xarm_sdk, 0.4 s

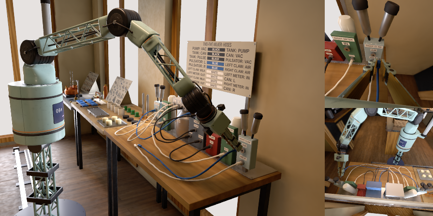R 1143 -255 174, 60 40 -69, 57 -82 1, 13. Base. Camera 947 -1480 639, -12 96 -24, 99 13 2
arm.set_servo_cartesian([1142.8, -255.0, 173.7, 179.6, -46.1, 34.8])
arm.set_gripper_position(65)
base.move(0.0, 0.0, 0.0)

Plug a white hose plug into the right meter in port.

arm.set_servo_cartesian([1135.2, -233.9, 146.0, 180.1, -45.2, 37.6])
arm.set_gripper_position(2)
